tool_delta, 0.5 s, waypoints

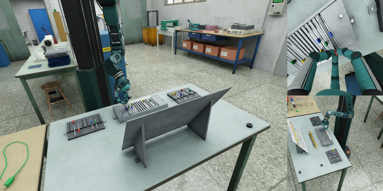R -147 487 831, 1 100 -2, -82 2 57, 3, tips 0 -9 151, 11 6 152, -7 4 152. Base. Camera 1375, -3 48 88, 100 6 0

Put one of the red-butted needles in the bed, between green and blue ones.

R498500501498504498497t500503498i489496494m507500497 B500500500
